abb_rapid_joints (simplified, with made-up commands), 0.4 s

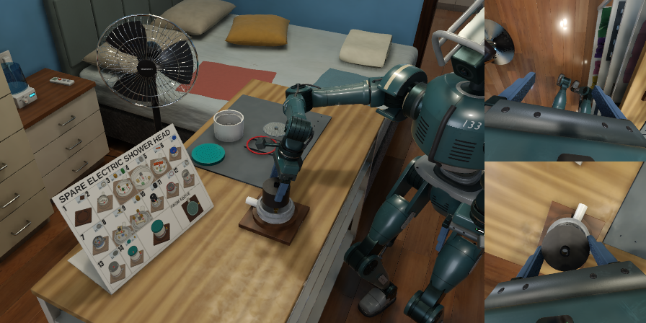R joints 78 43 -68 96 -112 101 77, 534 -245 932, 22 -12 -97, -51 -86 -1, 81. L joints 135 52 -123 102 -64 90 -125, 436 276 1037, 0 0 -100, 22 -98 0, 110. Torso joints 325. Base. Camera 1212 490 1802, -47 -63 -61, -80 60 0
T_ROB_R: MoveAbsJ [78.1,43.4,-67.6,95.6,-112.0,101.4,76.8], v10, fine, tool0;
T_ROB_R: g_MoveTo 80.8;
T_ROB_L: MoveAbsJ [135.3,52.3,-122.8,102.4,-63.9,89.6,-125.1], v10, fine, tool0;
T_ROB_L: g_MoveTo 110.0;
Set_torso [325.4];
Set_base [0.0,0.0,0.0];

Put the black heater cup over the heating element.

T_ROB_R: MoveAbsJ [76.8,43.9,-68.0,96.2,-112.8,100.1,77.2], v40, fine, tool0;
T_ROB_R: g_MoveTo 76.0;
